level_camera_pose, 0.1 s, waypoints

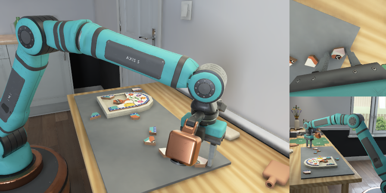R 156 395 513, 0 100 0, 82 0 -57, 53. Camera 1204, 0 38 93, 100 0 0
R539599378500600500582500443053

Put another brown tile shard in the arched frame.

R539599378500600500582500443043
